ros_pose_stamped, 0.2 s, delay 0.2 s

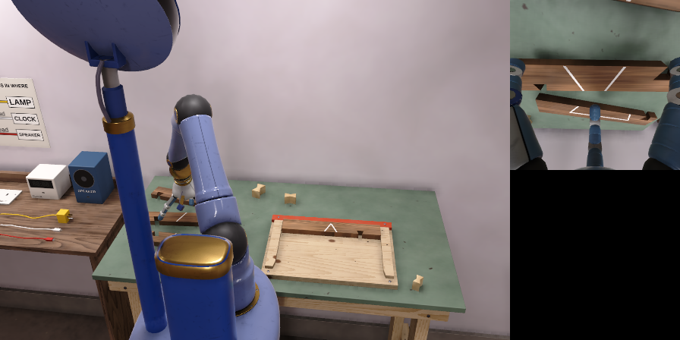R 535 238 50, 28 2 -96, 42 90 15, 140, tips 0 -103 134, 92 54 132, -21 12 146. Base. Camera -867 -246 1051, 85 15 -50, 16 -99 -3
pose: {position: {x: 0.5348, y: 0.2376, z: 0.0497}, orientation: {x: 0.221, y: 0.964, z: 0.044, w: 0.138}}
gripper: {position: 0.1399}
thumb: {thumb_x: 0.0000, thumb_y: -0.1030, thumb_z: 0.1340}
index: {index_x: 0.0920, index_y: 0.0536, index_z: 0.1320}
middle: {middle_x: -0.0211, middle_y: 0.0121, middle_z: 0.1463}
base: {forward: 0.0000, left: 0.0000, turn_left: 0.000}

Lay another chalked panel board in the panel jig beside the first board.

pose: {position: {x: 0.5369, y: 0.2363, z: 0.0392}, orientation: {x: 0.226, y: 0.963, z: 0.044, w: 0.138}}
gripper: {position: 0.1400}
index: {index_x: 0.0911, index_y: 0.0542, index_z: 0.1322}
middle: {middle_x: -0.0206, middle_y: 0.0116, middle_z: 0.1459}
